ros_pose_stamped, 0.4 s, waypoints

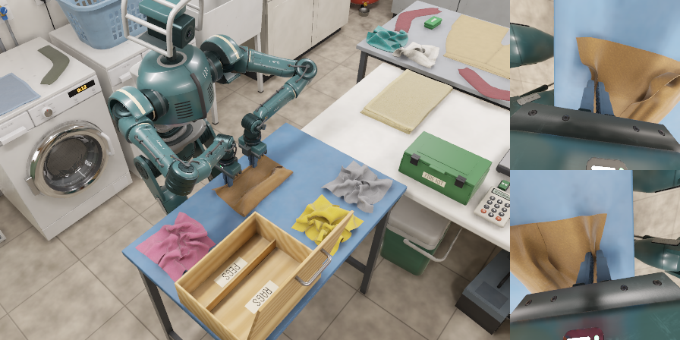R 257 -11 813, -1 1 -100, -100 2 1, 7. L 262 127 814, 0 -1 -100, 100 -2 0, 6. Base. Camera 1140 -798 2084, -48 51 -72, 75 66 -4
right_pose: {position: {x: 0.2567, y: -0.0113, z: 0.8134}, orientation: {x: 0.699, y: -0.715, z: -0.005, w: 0.000}}
right_gripper: {position: 0.0074}
left_pose: {position: {x: 0.2620, y: 0.1275, z: 0.8136}, orientation: {x: 0.713, y: 0.701, z: -0.006, w: 0.004}}
left_gripper: {position: 0.0059}
base: {forward: 0.0000, left: 0.0000, turn_left: 0.000}

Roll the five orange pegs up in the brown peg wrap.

right_pose: {position: {x: 0.2614, y: -0.0111, z: 0.8114}, orientation: {x: 0.697, y: -0.717, z: -0.004, w: 0.000}}
right_gripper: {position: 0.0055}
left_pose: {position: {x: 0.2671, y: 0.1276, z: 0.8115}, orientation: {x: 0.713, y: 0.701, z: -0.002, w: 0.003}}
left_gripper: {position: 0.0000}
base: {forward: -0.0002, left: -0.0001, turn_left: 0.000}
